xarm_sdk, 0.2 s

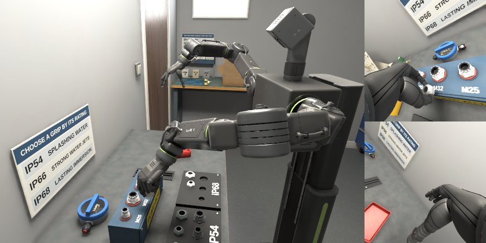R 447 -352 315, 0 0 -100, 100 0 0, 81, tips 13 -10 103, 18 89 104, 3 90 105, -11 90 102, -24 88 86. L 557 177 111, 0 0 -100, -91 -41 1, 10, tips 13 -24 104, 12 -56 105, 6 -38 53, -8 -34 48, -18 -34 43. Base. Camera 522 782 590, -10 -92 -38, -99 10 1
right.set_servo_cartesian([446.6, -352.0, 314.6, -179.9, -0.1, 90.0])
right.set_gripper_position(850)
right.move_thumb(12.5, -10.4, 103.3)
right.move_index(17.8, 89.0, 104.3)
right.move_middle(3.3, 89.6, 105.3)
right.move_ring(-10.5, 89.9, 102.2)
right.move_little(-23.7, 87.8, 85.8)
left.set_servo_cartesian([557.0, 177.3, 110.9, 179.7, -0.1, -65.6])
left.set_gripper_position(105)
left.move_thumb(12.6, -24.2, 104.3)
left.move_index(12.5, -55.9, 104.8)
left.move_middle(5.8, -37.7, 52.7)
left.move_ring(-8.3, -34.5, 48.1)
left.move_little(-18.0, -34.1, 43.4)
base.move(0.0, 0.0, 0.0)

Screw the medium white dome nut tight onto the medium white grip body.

right.set_servo_cartesian([446.6, -352.0, 314.8, -179.9, -0.1, 90.0])
left.set_servo_cartesian([604.9, 213.6, 124.1, 180.0, -0.1, -58.0])
left.set_gripper_position(0)
left.move_thumb(13.5, -35.9, 101.3)
left.move_index(13.9, -45.0, 101.9)
left.move_middle(5.8, -37.2, 53.3)
left.move_ring(-8.4, -35.1, 47.6)
left.move_little(-18.0, -35.1, 42.4)
